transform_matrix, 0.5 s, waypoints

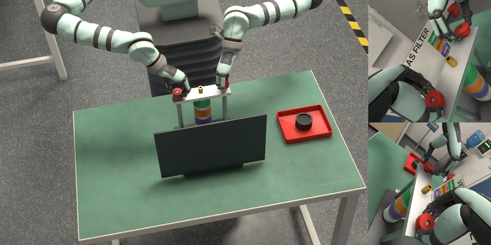R 477 -79 223, 0 -2 -100, 44 90 -2, 23, tips 12 21 104, 18 56 105, 3 57 104. L 479 69 224, -1 1 -100, -87 50 1, 23, tips 12 -22 104, 17 -58 105, 3 -57 104. Base. Camera 1727 -169 1479, -66 5 -75, 17 98 -8
right matrix: -0.900 0.437 -0.002 0.477 0.437 0.899 -0.022 -0.079 -0.008 -0.021 -1.000 0.223; gripper: 0.023; thumb: 0.012 0.021 0.104; index: 0.018 0.056 0.105; middle: 0.003 0.057 0.104
left matrix: -0.499 -0.867 -0.008 0.479 -0.867 0.499 0.007 0.069 -0.002 0.010 -1.000 0.224; gripper: 0.023; thumb: 0.012 -0.022 0.104; index: 0.017 -0.058 0.105; middle: 0.003 -0.057 0.104
base: 0.000 0.000 0.000

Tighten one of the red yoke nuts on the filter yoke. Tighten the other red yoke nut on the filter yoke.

right matrix: 0.018 1.000 -0.009 0.478 1.000 -0.018 -0.008 -0.079 -0.008 -0.009 -1.000 0.222; gripper: 0.009; thumb: 0.015 0.032 0.102; index: 0.018 0.050 0.104; middle: 0.003 0.055 0.105
left matrix: -0.996 0.085 0.007 0.480 0.085 0.996 0.003 0.071 -0.006 0.003 -1.000 0.222; gripper: 0.009; thumb: 0.013 -0.030 0.103; index: 0.017 -0.053 0.104; middle: 0.003 -0.055 0.105
